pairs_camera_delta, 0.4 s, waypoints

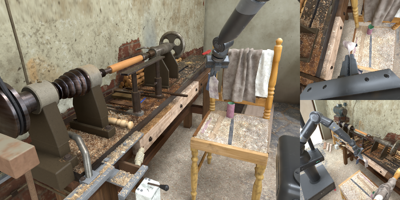R 338 -139 1138, 4 54 84, 100 3 -7, 3. Camera 1206, -6 -92 -38

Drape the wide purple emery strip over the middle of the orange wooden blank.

position x=-37 y=-66 z=-71 rotation rx=+2.2 ry=-11.7 rz=-4.1 grip=+4
